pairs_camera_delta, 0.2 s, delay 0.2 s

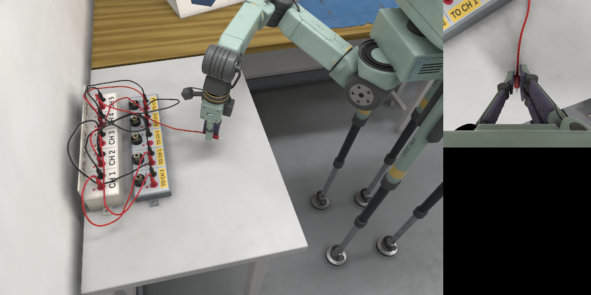R -32 -42 935, -12 58 80, 26 -76 59, 10. Base. Camera 772, 0 -61 -79

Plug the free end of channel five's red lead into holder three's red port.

position x=-50 y=-22 z=-30 rotation rx=+3.0 ry=-20.9 rz=+3.4 grip=-2 | base forward=+0 left=+0 turn_left=+0.0
